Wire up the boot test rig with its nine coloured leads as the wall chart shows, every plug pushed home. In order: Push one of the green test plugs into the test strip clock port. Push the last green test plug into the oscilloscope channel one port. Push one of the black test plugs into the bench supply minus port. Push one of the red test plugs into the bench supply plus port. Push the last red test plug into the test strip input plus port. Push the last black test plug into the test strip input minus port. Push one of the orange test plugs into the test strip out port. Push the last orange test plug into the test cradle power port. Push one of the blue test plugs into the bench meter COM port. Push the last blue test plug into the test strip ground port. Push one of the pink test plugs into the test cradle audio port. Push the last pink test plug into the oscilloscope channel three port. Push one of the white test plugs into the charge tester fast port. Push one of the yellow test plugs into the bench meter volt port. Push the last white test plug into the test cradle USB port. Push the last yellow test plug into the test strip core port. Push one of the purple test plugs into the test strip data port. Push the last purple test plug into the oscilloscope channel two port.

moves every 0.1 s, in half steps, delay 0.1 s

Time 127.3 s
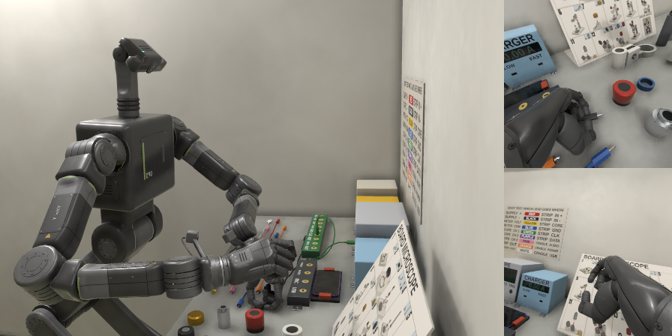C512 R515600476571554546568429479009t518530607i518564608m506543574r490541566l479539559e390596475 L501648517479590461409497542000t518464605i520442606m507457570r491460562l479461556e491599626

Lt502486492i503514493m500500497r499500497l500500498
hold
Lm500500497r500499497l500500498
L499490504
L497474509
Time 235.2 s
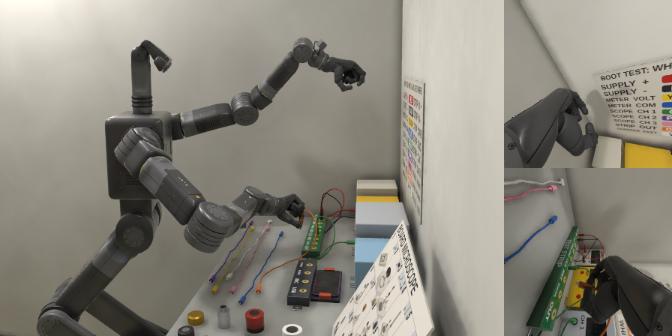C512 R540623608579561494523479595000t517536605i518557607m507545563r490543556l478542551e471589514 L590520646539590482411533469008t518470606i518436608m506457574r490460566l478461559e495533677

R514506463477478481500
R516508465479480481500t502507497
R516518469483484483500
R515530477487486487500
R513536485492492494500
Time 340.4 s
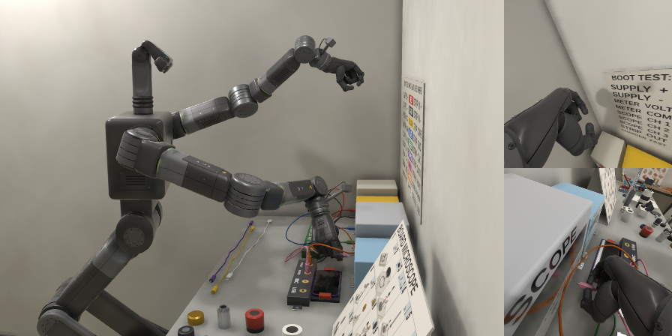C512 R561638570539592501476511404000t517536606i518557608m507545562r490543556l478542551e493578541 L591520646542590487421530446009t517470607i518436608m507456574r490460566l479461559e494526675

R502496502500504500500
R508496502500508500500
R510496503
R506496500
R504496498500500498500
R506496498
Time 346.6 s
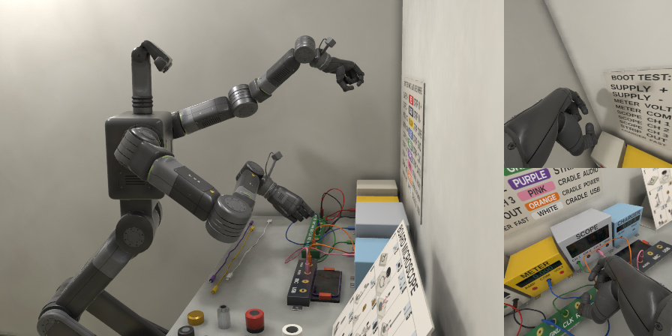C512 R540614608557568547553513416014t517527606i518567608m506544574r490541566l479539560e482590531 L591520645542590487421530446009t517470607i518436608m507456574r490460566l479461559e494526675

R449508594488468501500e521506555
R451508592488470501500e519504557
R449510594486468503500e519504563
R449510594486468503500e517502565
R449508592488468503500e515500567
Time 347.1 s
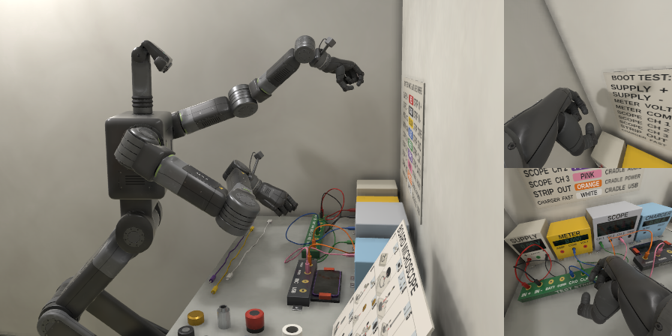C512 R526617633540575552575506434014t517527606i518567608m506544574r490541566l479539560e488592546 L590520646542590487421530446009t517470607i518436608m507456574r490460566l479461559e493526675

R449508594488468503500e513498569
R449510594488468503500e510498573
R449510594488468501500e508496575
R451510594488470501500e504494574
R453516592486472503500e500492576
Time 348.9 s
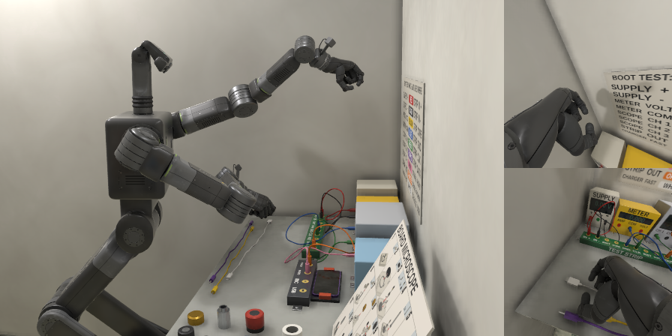C512 R506636675512590542596500472014t517527606i518567608m506544574r490541566l479539560e485596584 L590520646542590487421530446009t517470607i518436608m507456574r490460566l479461559e493526675

hold
hold
hold
R508506508
R517516519
R523520525
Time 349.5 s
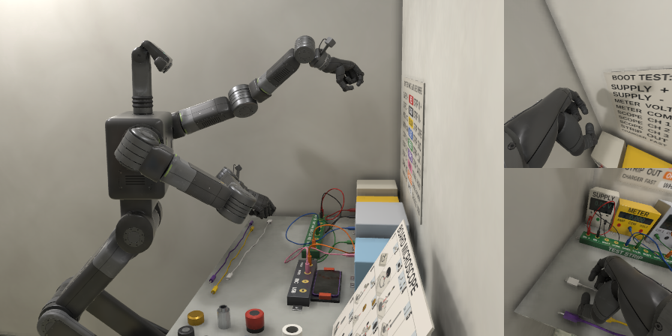C512 R507637676512590542596500472014t517527606i518567608m506544574r490541566l479539560e485596584 L590520646542590487421530446009t517470607i518436608m507456574r490460566l479461559e493526675

R525522525500502500500
R521526521
R515530517
R508528506
R502522500
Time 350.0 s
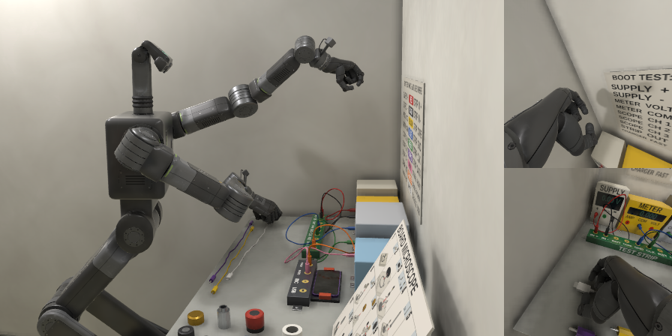C512 R513645682512590542596500471014t517527606i518567608m506544574r490541566l479539560e482597590 L591520646542590487421530446009t517470607i518436608m507456574r490460566l479461559e493526675

R498512498
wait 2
Rt499499501
Ri499500500
R498504498i499500501
R498506498t499498502
R498508498i499501501
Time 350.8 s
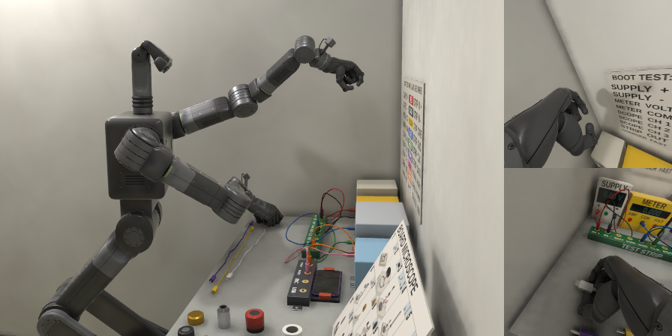C512 R513647682513590542596500471013t517527606i517567607m506544574r490541566l479539560e481598591 L590520646542590487421530446009t517470607i518436608m507456574r490460566l479461559e493526675

R498510498t500501501i500498501
Rt500504501i500495501
hold
Ri501495500
Rt500503500i501495500
R498508498
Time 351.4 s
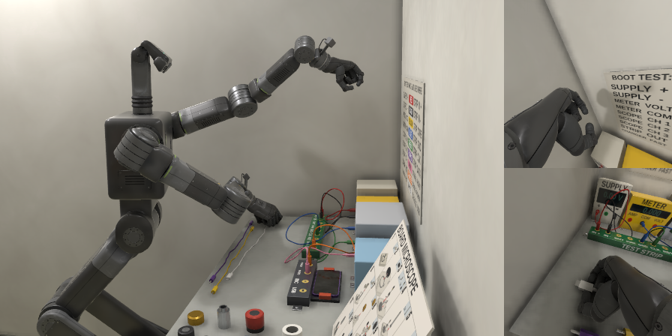C512 R513647682513590542596500471008t518530606i518563608m506544574r490541566l479539560e481598591 L590520646542590487421530446009t517470607i518436608m507456574r490460566l479461559e493526675

Rt499497500i500496500
R500508498t499501499i500498499
R498510498t500508497i501493496m500500497r500500497l500501498
Rt501515494i502488494l501500497
Rt501515494i503487494m500500497r500500497l501500497
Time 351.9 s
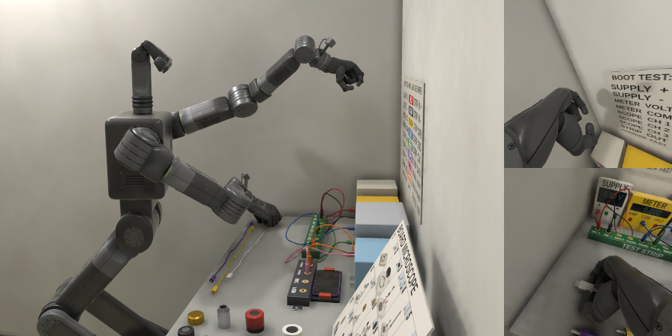C512 R513648682513590542596500471005t519532605i519560606m506544573r490541565l479539559e481598591 L590520646542590487421530446009t517470607i518436608m507456574r490460566l479461559e493526675

Rt501515493i503485493m500500497r500500497l501500497
Rt500515493i501484492m500500497r500500497
Ri497483490m500500497r500500497l500500498
Ri502484491m500500497r500500497l500500498
hold
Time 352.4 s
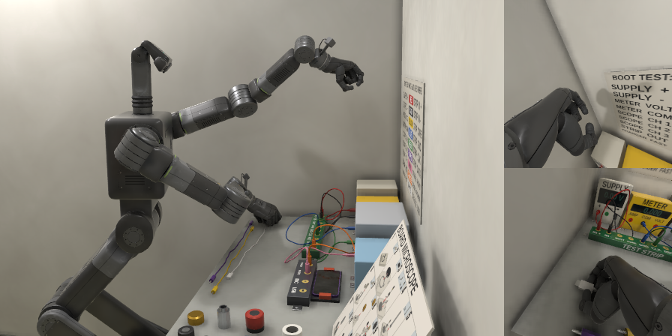C512 R513648683513590542596500471004t518533606i518560607m506544568r490540560l479539555e481598591 L590520646542590487421530446009t517470607i518436608m507456574r490460566l479461559e493526675

R500494498500500500500m500500497r500501497l500501498
R500480498498500500500
R500464496t502513493i502485491m500500497l500501498
R498446492500502500500t501509496i501489494r499501498
R499434482502504500500t501506498i501492496m500501498l500501499e521478487
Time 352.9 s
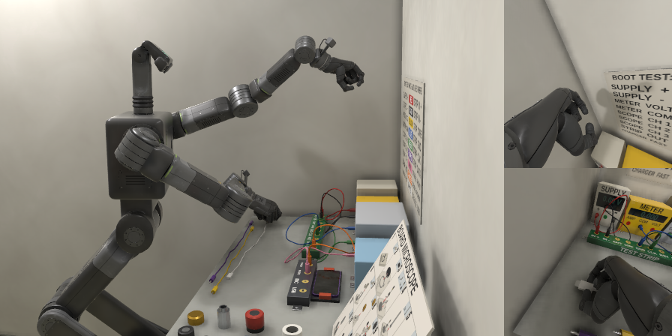C512 R513643682513590541596499471004t518533606i518560608m506544564r490541557l479540552e482597591 L591520646542590487421530446009t517470607i518436608m507456574r490460566l479461559e493526675

R502432458504508500500t500506497
R508440430506512500500t501508496i502491494r500502499l500501499
R513460407508518500500t501509495i502489493
R513476395510520499500t501511494i503487492e509510408
R512486388510520499500t501513494i503486492e505508404
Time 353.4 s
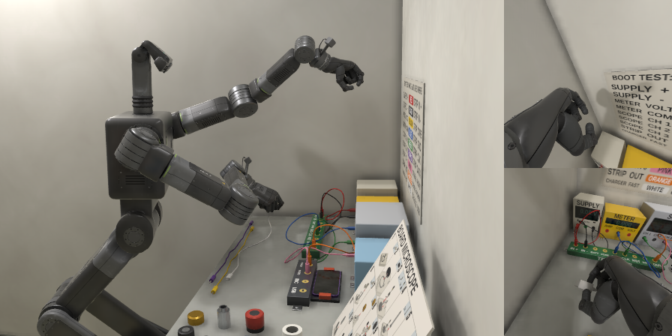C512 R516629666518588544592501460005t519533606i518560608m506545563r490543555l478542550e487595579 L591520646542590487421530446009t517470607i518436608m507456574r490460566l479461559e493526675

R514486389510522499500t501514492i502485490e497506402
R512486390510522499500t502515491i498484489e489506405
R511486392510520499500t503516491e485504405
R511488392508520500500e481500405
R513486393508520500500e475496407
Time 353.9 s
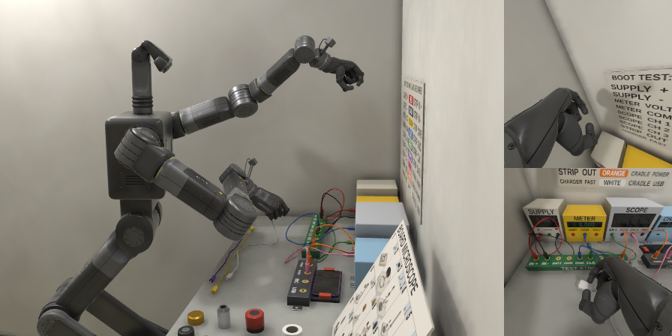C512 R520625636528583549583505444005t519533607i518560608m506545563r490543555l478542550e486597552 L590520646542590487421530446009t517470607i518436608m507456574r490460566l479461559e494526675

R513486393510522499500t501514492i503486492e471490408
R513488393510522499500t501509495i502490495e466488410
R515488395508522498500t500506496i501493496e464484416
R515492395504524498500e462480424
R519494395502526500500t500506497e461478430
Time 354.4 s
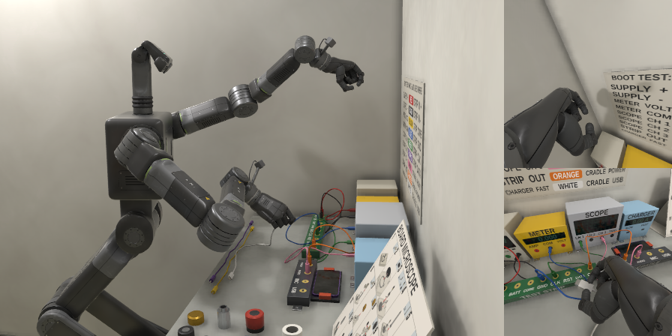C512 R524622607539578549570510429005t519533606i518560608m506545563r490543555l478542550e477594528 L590520645542590487421530446009t517470607i518436608m507456574r490460566l479461559e493526675

R521496397502528500500e463478440
R523500399500530500500e467478448
R525502399498530500500e470478454
R527504397498532500500e472478461
R527504399498532500500e474480465
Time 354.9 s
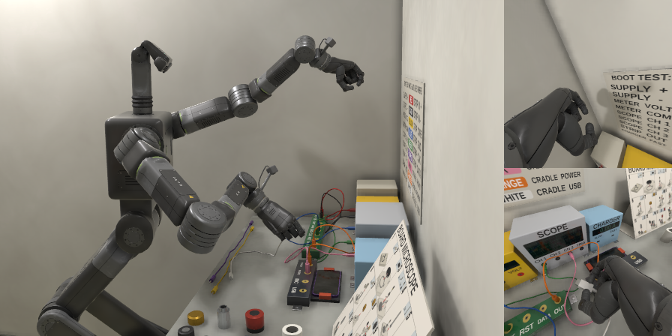C512 R531622578550578537548510413005t519533606i518560608m506545563r490543555l478542550e467588511 L591520645542590487421530446009t517470607i518436608m507456574r490460566l479461559e494526675

R527502399498532502500e475480471
R525502399496532502500e479480475
R525502399496532500500e481480477
R527502399498532500500e485484481
R527502399498532502500e487486483
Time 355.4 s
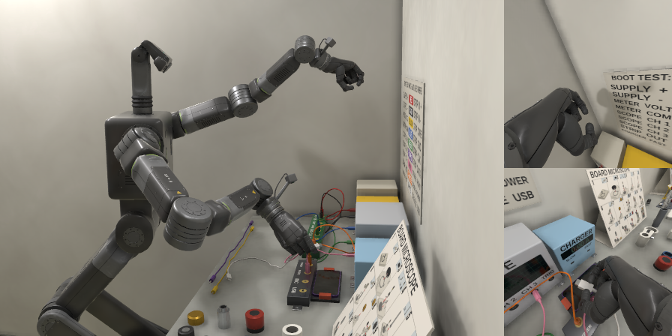C512 R539623549558579519520509402005t519533606i518560608m506545563r490543555l478542550e461582503 L590520645542590487421530446009t517470607i518436608m507456574r490460566l479461559e493526675

R527502399498532500500e491486488
R527502399496532500500e496488492
R527506403496532504500t500507496i502491495
R524522429495528512500t500506497i502492496
R522538461495524520500t500507497i502491496
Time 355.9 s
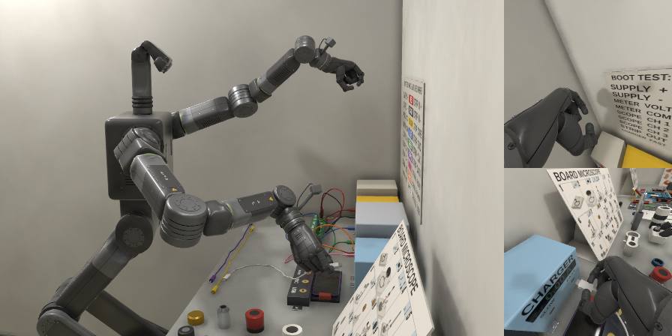C512 R547626522559581500491507401005t519533606i518560608m506545563r490543555l478542550e459579500 L590520645542590487421530446009t517470607i518436608m507456574r490460566l479461559e494526675

R517542485497518524500t500509496i502490495
R512538497497514522500t500510494i502488493
R508528500497510516500t500510495i501489494
R504520500497506512500t500506497i500492496
R500510500
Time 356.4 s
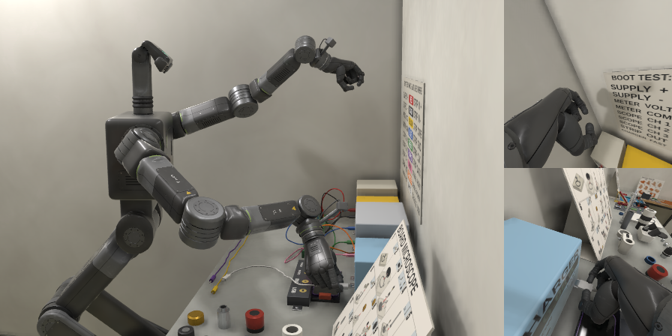C512 R551637518542590491477501403005t519533606i518560608m506545563r490543555l478542550e468584509 L591520646542590487421530446009t517470607i518436608m507456574r490460566l479461559e494526676

hold
hold
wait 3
R498496506
hold
hold
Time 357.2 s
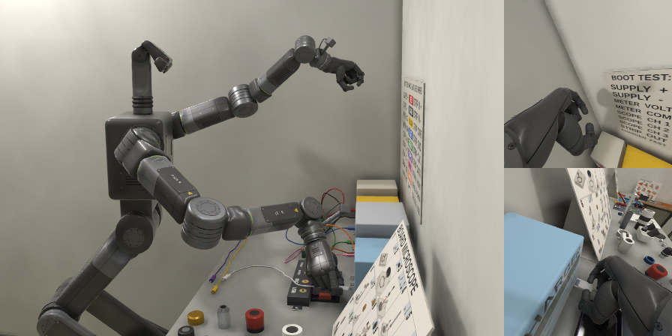C512 R551638518541591490476500403005t519532606i518560608m506545563r490543555l478542550e469585510 L591520645542590487421530446009t517470607i518436608m507456574r490460566l479461559e494526675

hold
R502496502500494498500
R502496502498486498500
R502496502
R502496500500496498500
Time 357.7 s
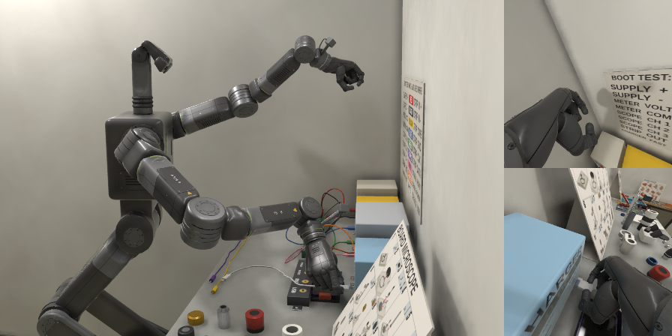C512 R551637518542590492481500402005t519532606i518560608m506545563r490543555l478542550e468584509 L591520645542590487421530446009t517470607i518436608m507456574r490460566l479461559e494526675

hold
hold
hold
R500498502
R502498502
R504496502
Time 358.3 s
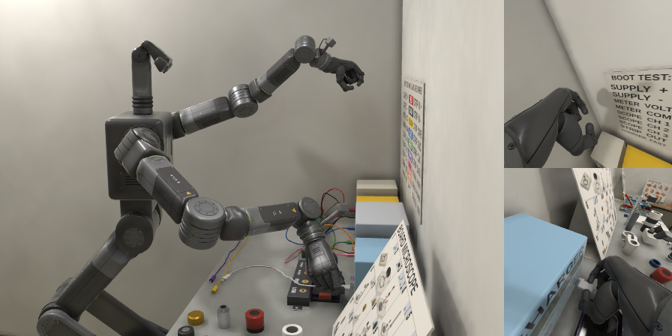C512 R552637518543590493483500402005t519532606i518560608m506545563r490543555l478542550e468584509 L591520645542590487421530446009t517470607i518436608m507456574r490460566l479461559e494526675

R504496500
R504496500
R506496500
Rt500507497i502491495
Rt500509496i502489494
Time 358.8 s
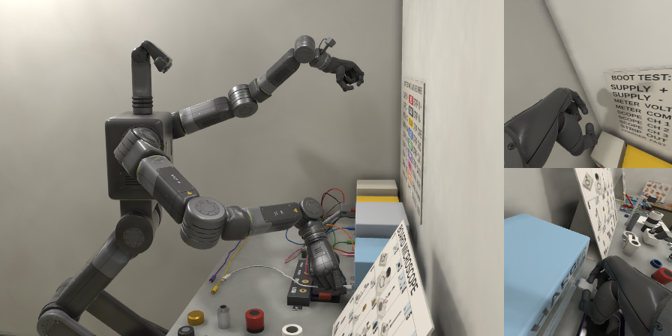C512 R553637518543590493483500402005t518533606i518560608m506545563r490543555l478542550e469585510 L590520645542590487421530446009t517470607i518436608m507456574r490460566l479461559e494526675

Rt500510495i502488493
Rt501512494i503487492
Rt501515492i503484490
R504496502
R508496502
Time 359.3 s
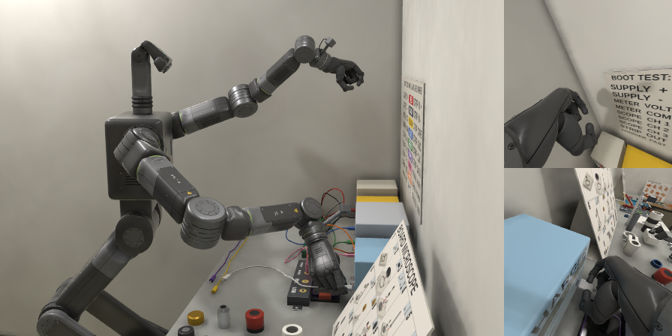C512 R553637518543590492482500402005t518533606i520560608m506545563r490543555l478542550e469585510 L590520645542590487421530446009t517470607i518436608m507456574r490460566l479461559e494526675

R510496504t502515492
R512496505
R514496503e512492507
R516494503
R514494503
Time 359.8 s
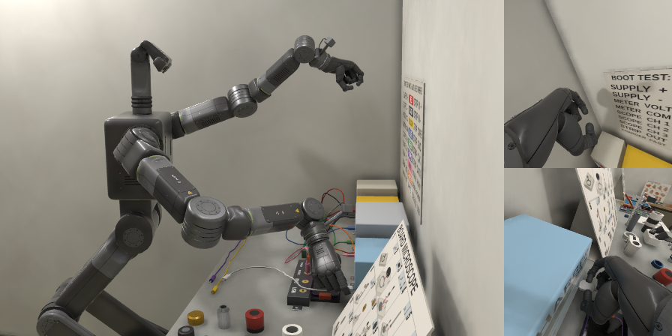C512 R554638517542590492482500402004t515533606i521560608m506545563r490543555l478542550e470584511 L590519645543590487421530446009t517470607i518436608m507456574r490460566l479461559e493526675

R514494505t506514493i501483489
R512494505
hold
R508494504t505515491i504484489
L498498502
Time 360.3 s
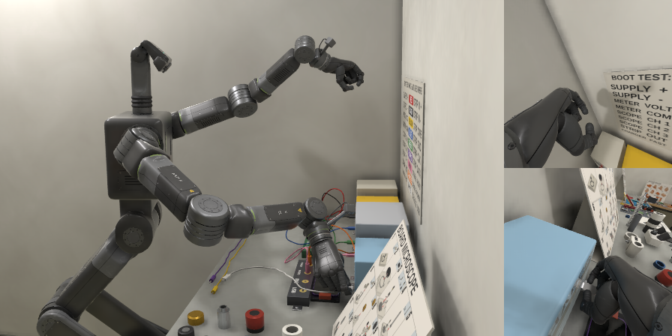C512 R556638517542590492482500402005t517533607i518560608m506545563r490543555l478542550e471584511 L590520645542590487421530446009t517470607i518436608m507456574r490460566l479461559e493526675

hold
hold
R506496502
hold
hold
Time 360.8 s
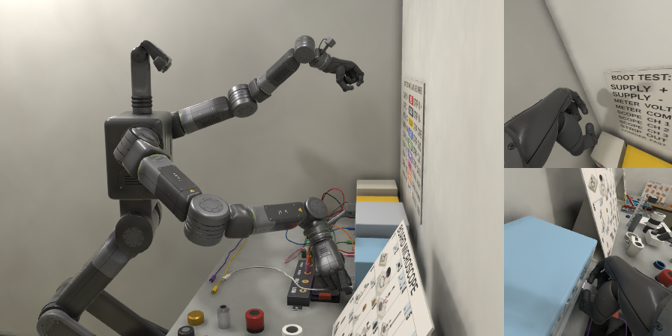C512 R556637517543590492482500402005t518533607i518560608m506545563r490543555l478542550e471584511 L590520645542590487421530446009t517470607i518436608m507456574r490460566l479461559e493526675

R506496502
R508498502
R510498503
R510500503
hold
R508498502
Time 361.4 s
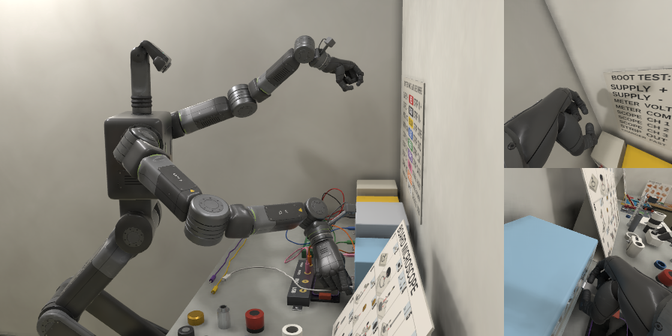C512 R557638517543590492482500402005t518533606i518560608m506545563r490543555l478542550e471584512 L590520645543590487421530446009t517470607i518436608m507456574r490460566l479461559e493526675

hold
hold
hold
R508500500
R508502500
R508502502
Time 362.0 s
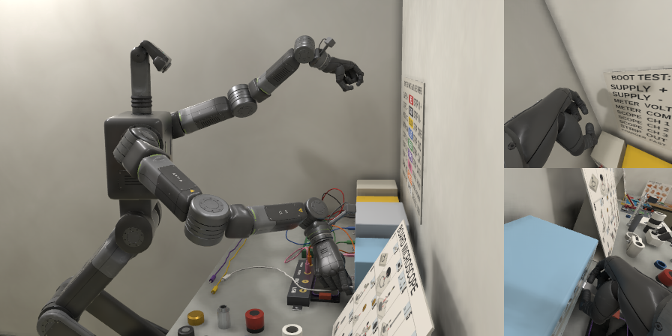C512 R557638517543590492482500402005t518533606i518560607m506545563r490543555l478542550e471584512 L590520645543590487421530446009t517470607i518436608m507456574r490460566l479461559e493526675

R510502504
R510500506
R510496508
R510494506
R508492504
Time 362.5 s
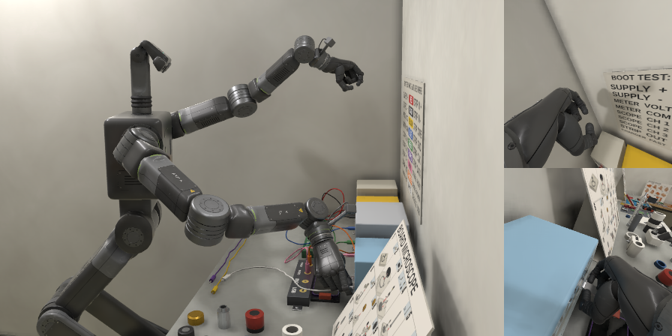C512 R557638517542590492482500402005t518533606i518561607m506545563r490543555l478542550e471584512 L590520645543590487421530446009t517470607i518436608m507456574r490460566l479461559e493526675

R508492500
R506494498
R504496498
R504500498
R504500500
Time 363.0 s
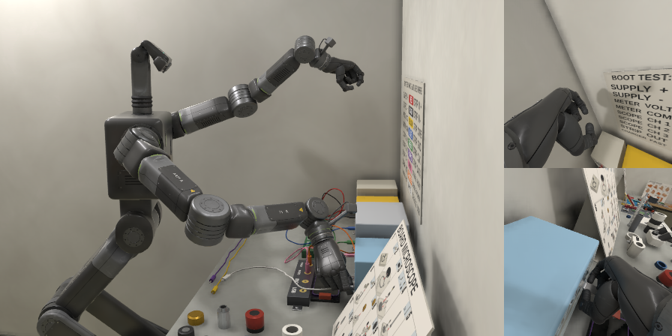C512 R557637517543590493483500402005t518533606i518560607m506545563r490543555l478542550e471584512 L590520646542590487421530446009t517470607i518436608m507456574r490460566l479461559e493526675

R506498502
R506500504
hold
hold
hold
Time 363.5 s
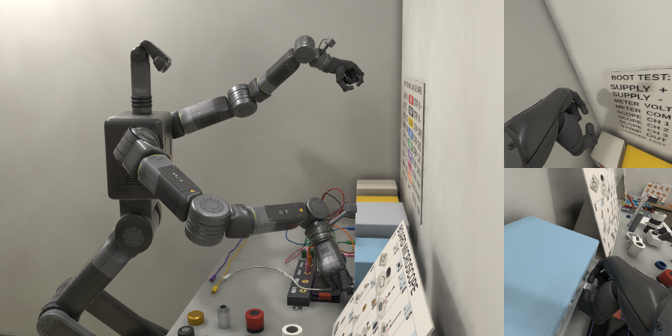C512 R557638517543590492482500402005t518533606i518560607m506545563r490543555l478542550e471584512 L590520645542590487421530446009t517470607i518436608m507456574r490460566l479461559e493526675

R506502500
R508506498
R508506502
R510504506
R510500508
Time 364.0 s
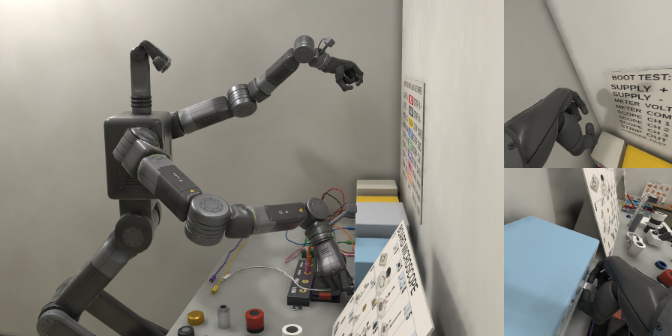C512 R557638517543590492482500402005t519533606i518560607m506545563r490543555l478542550e471584512 L590519646543590487421530446009t517470607i518436608m507456574r490460566l479461559e493526675

R510496508i503484491
R510492506
R508490504
R506492500
R504492498
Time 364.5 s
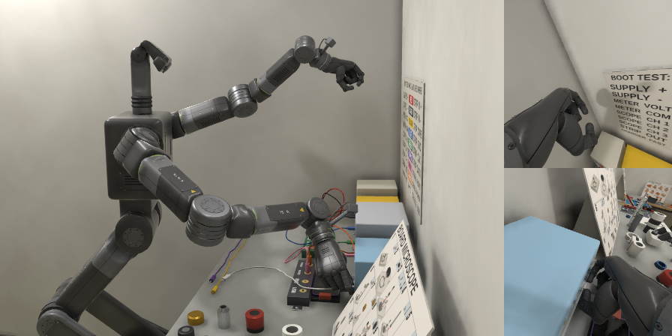C512 R557638517542590492482500402005t518533606i520561608m506545563r490543555l478542550e472584513 L590520645542590487421530446009t517470607i518436608m507456574r490460566l479461559e494526675

R504496496
R506500496
R506500500
R508498504
hold
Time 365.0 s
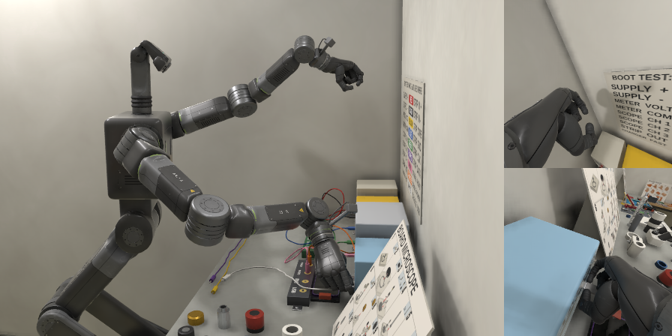C512 R557638517543590492482500402005t519533606i520560608m506545563r490543555l478542550e471584512 L590520646543590487421530446009t517470607i518436608m507456574r490460566l479461559e493526675

hold
hold
R500500502
R496500502t502511495i501486493
R496500502t501504498i500495498
Rt499500500i499501500
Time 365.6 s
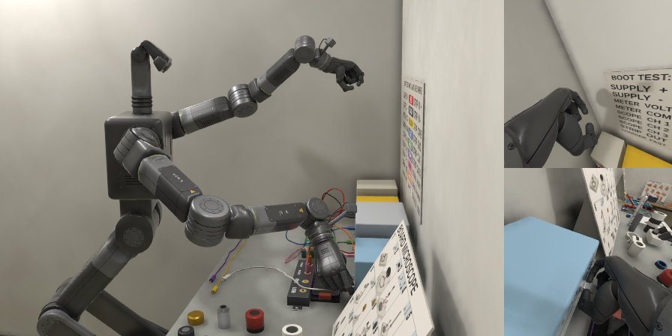C512 R557638517543590492482500402005t520533606i521560608m506545563r490543555l478542550e471584512 L591520645542590487421530446009t517470607i518436608m507456574r490460566l479461559e493526675

Rt498499500i498502500
Rt499497501i499503500
Rt500496502i500503500
Rt500494500i500506500m500500502r500499501l500499501
Rt499495499i499507500m500499506r500499502l500499503
